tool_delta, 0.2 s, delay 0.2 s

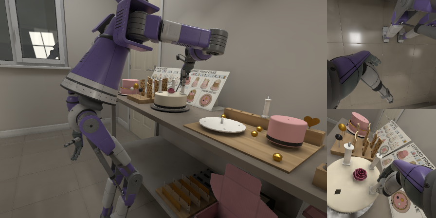R 137 108 1163, -1 100 -2, -7 2 100, 13, tips 15 32 124, 24 60 125, 6 61 125, -10 43 56. L -541 545 980, -22 40 -89, -25 -90 -35, 96, tips 15 12 123, 21 -106 124, 4 -106 125, -13 -107 122. Base. Camera 1079, 1 24 97, 100 -6 0

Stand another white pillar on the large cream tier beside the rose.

R500500501500500500505t500497501i500503500m500503500r500499501 L500500500500500500500
